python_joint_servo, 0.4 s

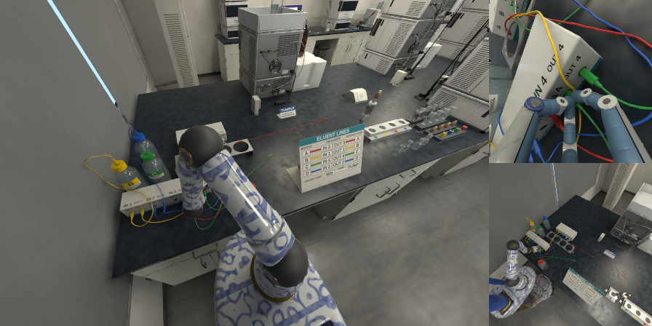R joints -25 45 13 128 -134 43 -18, 503 209 50, 68 1 -73, -73 -1 -68, 0, tips 0 -1 139, 10 3 144, -10 4 144. Torso joints 574. Base. Camera 12 124 796, 62 -23 -75, -35 -94 0
arm.servo_j([-0.436, 0.792, 0.229, 2.228, -2.344, 0.747, -0.310])
arm.gripper.move(0.000)
arm.move_thumb(0.000, -0.001, 0.139)
arm.move_index(0.010, 0.003, 0.144)
arm.move_middle(-0.010, 0.004, 0.144)
torso.move(0.574)
base.move(0.000, 0.000, 0.000)

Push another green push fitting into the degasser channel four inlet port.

arm.servo_j([-0.437, 0.791, 0.229, 2.229, -2.341, 0.747, -0.311])
arm.gripper.move(0.009)
arm.move_thumb(0.000, 0.001, 0.138)
arm.move_index(-0.009, -0.005, 0.132)
arm.move_middle(0.008, -0.004, 0.133)
